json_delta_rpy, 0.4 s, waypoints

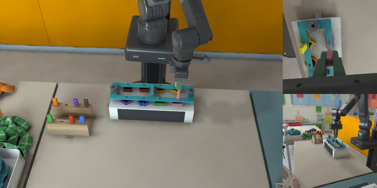R 490 145 192, 0 0 -100, 100 5 0, 11. Base. Camera 1396 104 1125, -67 -8 -74, -11 99 0

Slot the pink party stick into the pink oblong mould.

{"arm": {"position": {"x": -0.2, "y": -0.1, "z": -39.1}, "grip": 0.06}, "base": {"forward": -0.2, "left": 0.1, "turn_left": 0.0}}
